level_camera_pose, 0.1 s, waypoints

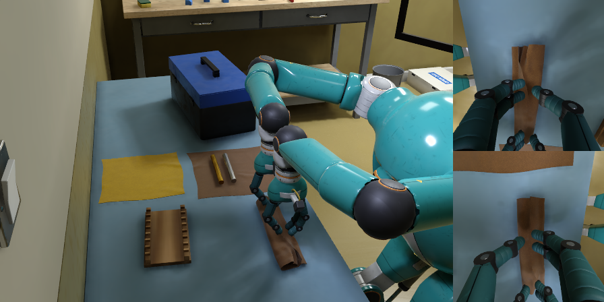R 110 724 981, 0 100 0, 98 0 19, 10, tips 0 -15 146, 12 13 147, -12 13 147. L 135 724 866, 0 100 0, -98 0 -19, 10, tips 0 14 145, 12 -13 146, -12 -13 147. Base. Camera 788, 0 51 86, 100 0 0
R528681495500600500598500519010t500500500i500500500m500500500 L534681467500600500402500481010t500500500i500500500m500500500 B500500500

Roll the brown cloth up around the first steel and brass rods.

R522682494500600500598500519010t500501500m500501500 L528682466502600500402502481011t500501500m500499501
